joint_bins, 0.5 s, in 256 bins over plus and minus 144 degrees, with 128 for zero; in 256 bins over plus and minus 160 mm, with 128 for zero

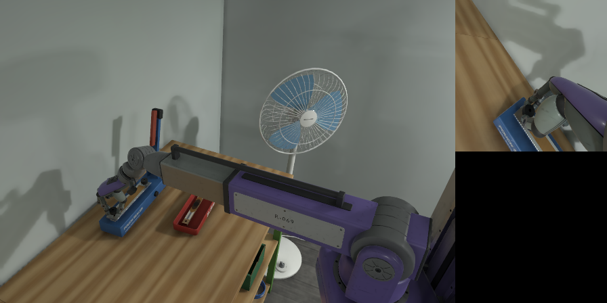R joints 27 86 183 22 -53 -38, 770 -280 88, 0 0 -100, 100 5 0, 17, tips 15 30 122, 24 62 123, 6 62 122, -8 29 65, -17 31 56. Torso joints 646. Base. Camera 385 493 860, 3 -83 -56, -100 -6 4

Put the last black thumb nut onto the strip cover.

128 127 127 128 129 129 5 128 129 127 128 127 128 128 128 128 128 128 128 128 128 128 128 128 128 128
